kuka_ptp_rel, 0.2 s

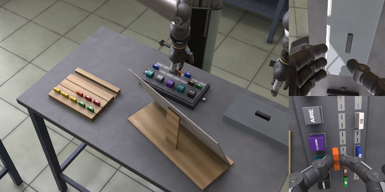R joints 86 25 -109 104 -70 -4 16, 443 -88 967, -7 2 -100, -89 46 7, 2, tips 0 -12 144, 23 79 145, 0 8 146, -23 79 144. L joints 105 33 -124 82 -70 17 -69, 588 279 1055, -6 3 -100, 89 -45 -7, 29, tips 0 24 145, 23 -23 147, 0 -23 147, -23 -23 147. Torso joints 891. Base. Camera 1553 -99 2075, -65 -8 -76, -11 99 -1

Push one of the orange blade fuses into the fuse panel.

R: PTP_REL {A1 -1.61, A2 -3.23, A3 0.16, A4 -2.18, A5 0.47, A6 -0.76, A7 1.16}
R: GRIP(0.4)
R: SET_thumb({thumb_x 0.0, thumb_y 1.7, thumb_z -1.6})
R: SET_index({index_x 0.0, index_y -1.1, index_z 0.7})
R: SET_middle({middle_x 0.0, middle_y -2.1, middle_z -2.6})
L: GRIP(29.8)
